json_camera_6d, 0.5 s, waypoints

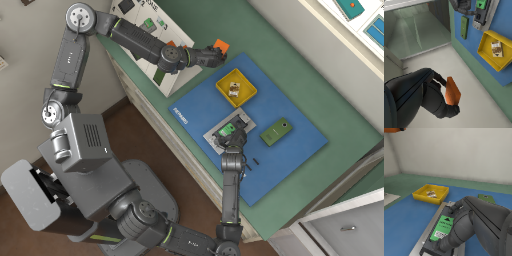R 139 8 1457, -37 -24 89, 79 -59 17, 46, tips 13 -1 104, 12 79 106, 6 36 60, -8 34 52, -18 33 48. L 90 -266 1339, 49 -59 64, -84 -51 18, 27, tips 12 -12 104, 13 -67 105, 6 -38 53, -9 -36 47, -18 -35 43. Base. Camera 1448, -2 -31 -95
{"right": {"position": [0.139, 0.008, 1.457], "rotation": [-0.492, -0.766, -0.414, 0.787, -0.595, 0.166], "gripper": 0.046, "thumb": [0.013, -0.001, 0.104], "index": [0.012, 0.079, 0.106], "middle": [0.006, 0.036, 0.060], "ring": [-0.008, 0.034, 0.052], "little": [-0.018, 0.033, 0.048]}, "left": {"position": [0.090, -0.266, 1.339], "rotation": [-0.225, 0.627, 0.746, -0.842, -0.510, 0.176], "gripper": 0.027, "thumb": [0.012, -0.012, 0.104], "index": [0.013, -0.067, 0.105], "middle": [0.006, -0.038, 0.053], "ring": [-0.009, -0.036, 0.047], "little": [-0.018, -0.035, 0.043]}, "base": [0.000, 0.000, 0.000]}

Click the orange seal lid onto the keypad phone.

{"right": {"position": [0.169, 0.002, 1.436], "rotation": [-0.757, -0.597, -0.266, 0.606, -0.793, 0.056], "gripper": 0.049, "thumb": [0.013, -0.003, 0.104], "index": [0.012, 0.081, 0.106], "middle": [0.006, 0.037, 0.062], "ring": [-0.008, 0.034, 0.056], "little": [-0.017, 0.033, 0.050]}, "left": {"position": [0.110, -0.153, 1.303], "rotation": [-0.436, 0.664, 0.608, -0.705, -0.672, 0.228], "gripper": 0.012, "thumb": [0.015, -0.033, 0.101], "index": [0.015, -0.048, 0.102], "middle": [0.006, -0.038, 0.053], "ring": [-0.009, -0.036, 0.047], "little": [-0.018, -0.035, 0.043]}, "base": [0.000, 0.000, 0.000]}
